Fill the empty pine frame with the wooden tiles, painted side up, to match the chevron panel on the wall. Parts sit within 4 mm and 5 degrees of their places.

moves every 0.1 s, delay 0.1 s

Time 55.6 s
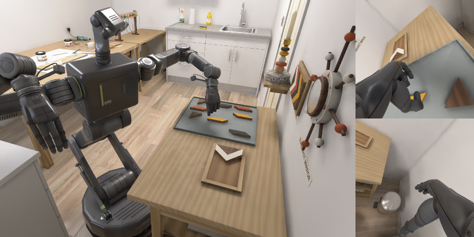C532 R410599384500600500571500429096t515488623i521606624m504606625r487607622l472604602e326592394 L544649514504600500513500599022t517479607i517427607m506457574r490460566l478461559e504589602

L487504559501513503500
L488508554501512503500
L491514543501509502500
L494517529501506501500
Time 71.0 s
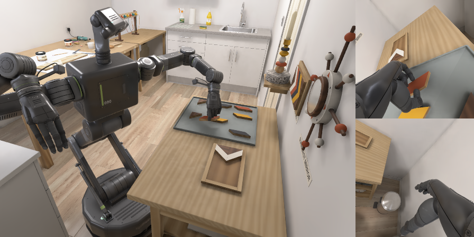C532 R410599384500600500571500429096t515488623i521606624m504606625r487607622l472604602e327592393 L547651493498600501502500600013t518473607i517435609m506455563r490458557l478458551e522598587

L511499435499487500500e532520450
L511499435499487500500e528516448
L511499436500488500500e525513443
L511500437500488500500
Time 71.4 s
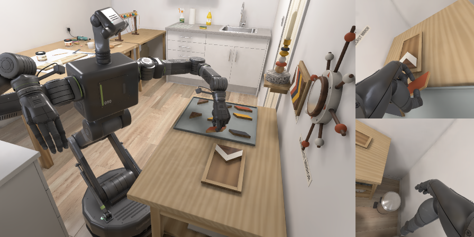C532 R411599383500600500571500429096t515488623i521606624m504606625r487607622l472604602e326592393 L552651467497600500485500599013t518473607i517435609m506455563r490458556l478458551e534605567

L511499436500488500500
L511500436500488500500
L511501437500488499500
L511503440500488499500
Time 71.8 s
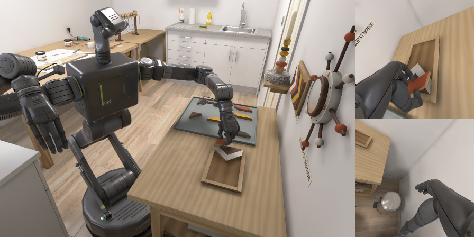C532 R411600383500600500571500429096t515488623i521606624m504606625r487607622l472604602e326592394 L557651441496600499469500595013t518473607i517435609m506455563r490458556l478458551e540609542

L510504446500489499500e499501445
L508505456500491500500e496500454
L506505471500494499500e496500469
L504505485
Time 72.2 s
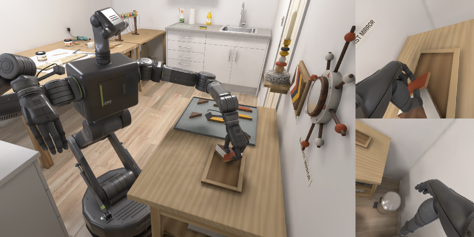C532 R411600383500600500571500429096t515488623i521606624m504606625r487607622l472604602e327592393 L561653423496600499458499591013t518473607i517435609m506455563r490458556l478458551e540610523

L503504496499498499500
L502502500
hold
hold
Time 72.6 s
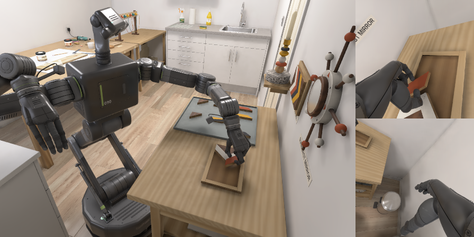C532 R411600383500600500571500429096t515488623i521606624m504606625r487607622l472604602e327592393 L562655421497600498456500590013t518473607i517435609m506455563r490458556l478458551e540611521

hold
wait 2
L499498503
L499498504
hold
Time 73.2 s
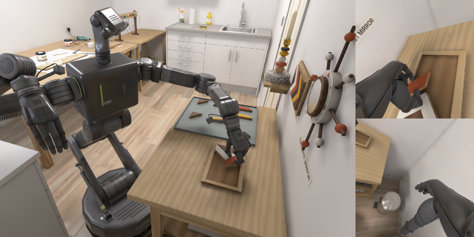C532 R411600383500600500571500429096t515488623i521606624m504606625r487607622l472604602e327592393 L562655422497600498456500590013t518473607i517435609m506455563r490458556l478458551e540611522

hold
hold
L500503501500501501500
L500506502
L501508503500500501500
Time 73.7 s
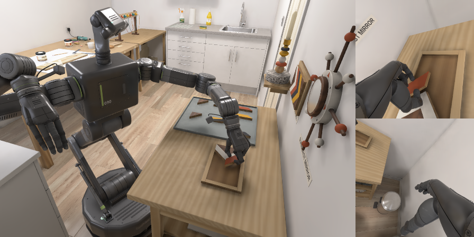C532 R411600383500600500571500429096t515488623i521606624m504606625r487607622l472604602e327592393 L562656422496600498457500590013t518473607i517435609m506455563r490458556l478458551e540611522

L501508503
L502506504
L503503505
L504499505
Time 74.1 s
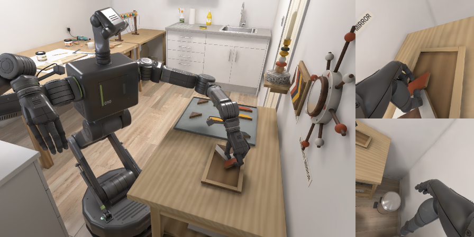C532 R411600383500600500571500429096t515488623i521606624m504606625r487607622l472604602e327592393 L562659423496600499457499590013t518473607i517435609m506455563r490458556l478458551e539613523

L503499504
hold
hold
hold
